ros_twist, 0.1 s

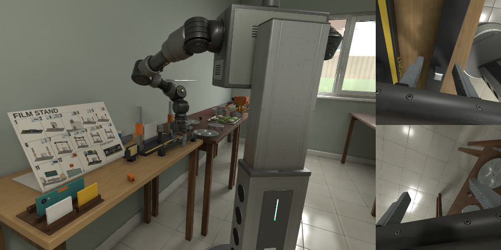R 544 -250 369, 0 0 -100, 0 100 0, 110. L 411 278 33, 0 0 -100, -65 -76 0, 55. Camera -754 396 417, 96 -14 -23, -13 -99 4

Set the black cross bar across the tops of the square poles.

right_twist: {linear: {x: 0.000, y: 0.000, z: 0.000}, angular: {x: 0.00, y: 0.00, z: 0.00}}
right_gripper: {position: 0.110}
left_twist: {linear: {x: -0.005, y: -0.004, z: -0.002}, angular: {x: 0.00, y: 0.00, z: 0.00}}
left_gripper: {position: 0.015}
